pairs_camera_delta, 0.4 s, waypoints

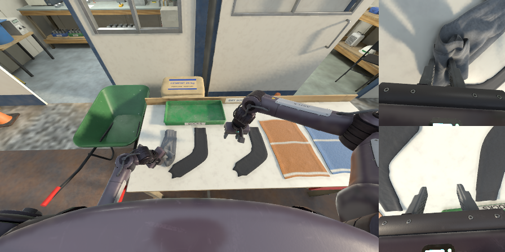R 236 60 716, 0 51 86, -100 -3 2, 55. L -155 198 763, 26 31 91, 64 -76 7, 25. Base. Head 0 54. Camera 1576, 0 -58 -81

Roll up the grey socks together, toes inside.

R: position x=+0 y=+0 z=+0 | L: position x=+1 y=+1 z=+2 rotation rx=+3.9 ry=+3.2 rz=-2.7 grip=-13 | base forward=+0 left=+0 turn_left=+0.0
